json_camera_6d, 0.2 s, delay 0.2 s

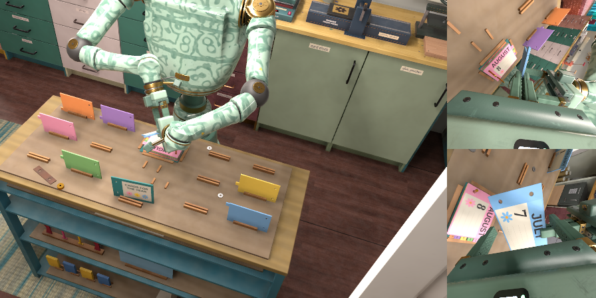R -212 -84 1428, 22 96 18, 42 7 -91, 110. L -216 -55 1377, -41 -7 91, -22 -96 -18, 3. Base. Camera 1166, 10 -69 -72
{"right": {"position": [-0.212, -0.084, 1.428], "rotation": [0.881, -0.277, 0.383, 0.417, 0.074, -0.906], "gripper": 0.110}, "left": {"position": [-0.216, -0.055, 1.377], "rotation": [-0.883, 0.274, -0.381, -0.220, -0.959, -0.179], "gripper": 0.003}, "base": [0.000, 0.000, 0.000]}

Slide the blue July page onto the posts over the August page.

{"right": {"position": [-0.207, -0.074, 1.430], "rotation": [0.881, -0.279, 0.383, 0.417, 0.073, -0.906], "gripper": 0.110}, "left": {"position": [-0.216, -0.055, 1.377], "rotation": [-0.883, 0.274, -0.381, -0.220, -0.959, -0.179], "gripper": 0.000}, "base": [0.000, 0.000, 0.001]}
